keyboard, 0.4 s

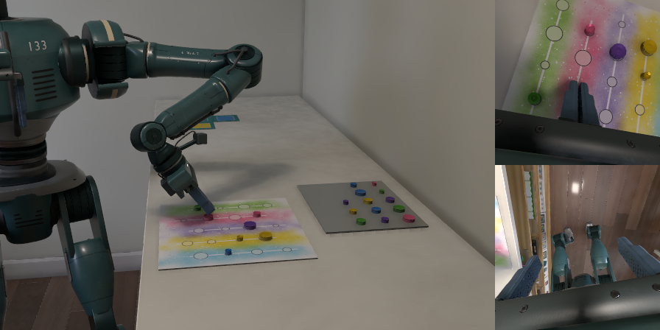R -446 229 880, 0 100 0, -90 0 -44, 110. L -89 478 1099, 57 81 10, 18 -1 -98, 3. Base. Camera 510, 0 33 95, 100 0 0

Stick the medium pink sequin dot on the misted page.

L> f2 x2
